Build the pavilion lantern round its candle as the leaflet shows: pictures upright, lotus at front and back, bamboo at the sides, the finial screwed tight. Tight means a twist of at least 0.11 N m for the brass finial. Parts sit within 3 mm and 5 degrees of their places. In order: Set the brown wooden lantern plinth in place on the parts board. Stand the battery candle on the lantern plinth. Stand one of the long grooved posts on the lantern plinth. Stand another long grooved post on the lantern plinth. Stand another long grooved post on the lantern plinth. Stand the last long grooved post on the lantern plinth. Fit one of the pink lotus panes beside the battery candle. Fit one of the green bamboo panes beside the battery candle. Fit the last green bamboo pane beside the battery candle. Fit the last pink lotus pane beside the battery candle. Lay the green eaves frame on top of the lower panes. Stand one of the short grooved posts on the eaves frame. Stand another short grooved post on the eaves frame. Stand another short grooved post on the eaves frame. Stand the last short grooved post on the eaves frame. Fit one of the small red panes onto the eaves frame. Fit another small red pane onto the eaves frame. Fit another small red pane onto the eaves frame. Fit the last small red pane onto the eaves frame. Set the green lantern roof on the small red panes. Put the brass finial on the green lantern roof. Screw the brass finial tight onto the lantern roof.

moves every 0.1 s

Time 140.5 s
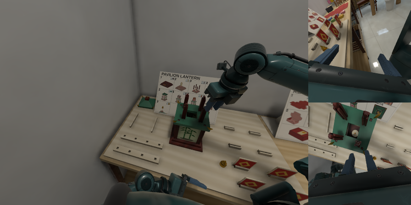C539 R556576335494597523596500526029e621540286 L539634273590539479459555428110e432615237

R529526482499482500500
R528527483499481499500
R527527484500481499500
R527527483500481500500
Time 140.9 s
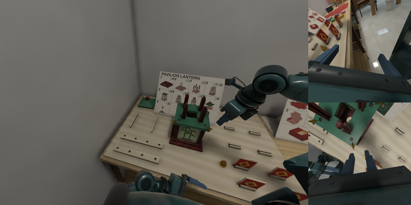C539 R568588328488597520586500552029e628539267 L539634273590539479459555428110e432615237

R528527483499481500500
R527527483499481499500
R528528484499481499500e502496470
R528527483499481499500
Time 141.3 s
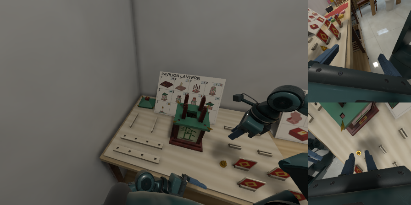C539 R580600321484597515568500573029e630536252 L539634273590539479459556428110e432615237

R528527483500481500500
R527528483500482500500
R528528483499482499497
R528527483499481499500
